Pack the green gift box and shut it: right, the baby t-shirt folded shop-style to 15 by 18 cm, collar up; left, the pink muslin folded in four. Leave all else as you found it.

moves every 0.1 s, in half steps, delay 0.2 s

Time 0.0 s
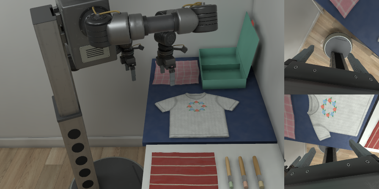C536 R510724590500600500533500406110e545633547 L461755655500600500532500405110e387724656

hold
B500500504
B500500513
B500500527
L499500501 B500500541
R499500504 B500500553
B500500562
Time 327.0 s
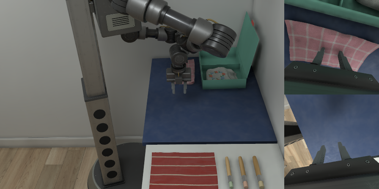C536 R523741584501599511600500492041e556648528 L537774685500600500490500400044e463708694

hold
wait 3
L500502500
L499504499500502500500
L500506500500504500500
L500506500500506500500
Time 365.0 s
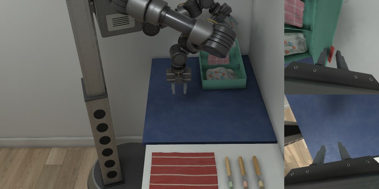C536 R523741583500599510600500492041e556648528 L605706678571571495570429494026e495695683

L461512504500500497500e458522521
L458514504500500497500e455522518
L456516503498500496497
L459518503500500494500
L459520503
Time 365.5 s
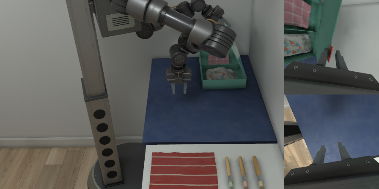C536 R523741584500599510600500492041e556648528 L595709679573568494568427495023e483701687

L459524503500500497500
L459526503500500497500
L461526504500500497500
L463528504500500494497
L465530503
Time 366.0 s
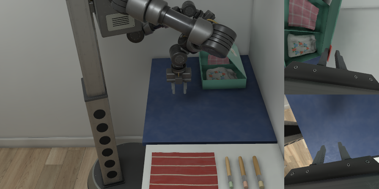C536 R523741583500599510600500492041e556648528 L584715680575566494566425495023e470706687

L465532503500500497500
L465532503500500497500
L466538504500500494500
L466540504e451508509
L468540502500500497500
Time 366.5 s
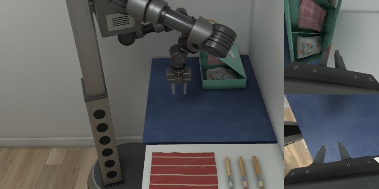C536 R523741583500599510600500492041e556648528 L576722680577564494563423495020e460708686

L470540502500500497500
L473542502498500496500
L476542502498500496500
L477540501501500496500
L482538502501500496500
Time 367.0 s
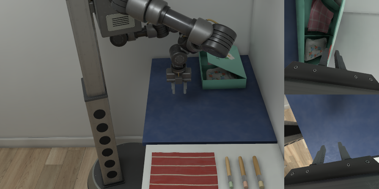C536 R523741583500599510600500492041e556648528 L568733681579561494561421495020e449709687

L482538502500500497503
L486536503
L487534502500500497500
L489532500
L489530500500500497500
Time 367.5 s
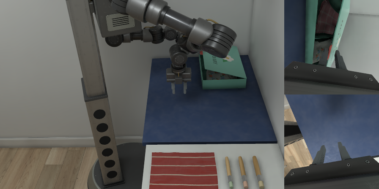C536 R523741583500599510600500492041e556648528 L564744682581558494558419495023e442709688

L492528500
L492526500500500497500
L493526502
L494524500
L497520500
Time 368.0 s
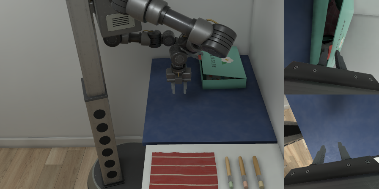C536 R523741583500599510600500492041e556648528 L562750682582557494556418495023e440709688

L497518500499500499500
L497518500500500497500
L497516500
L497514500
L497512500
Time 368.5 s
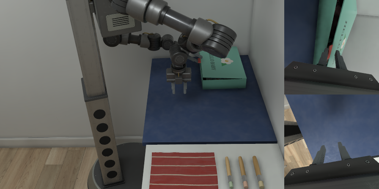C536 R523741583500599510600500492041e556648528 L561755682583555494555417495023e439709688

L500512500
L500512500499500499500
L500510500
L500508500
L500508500
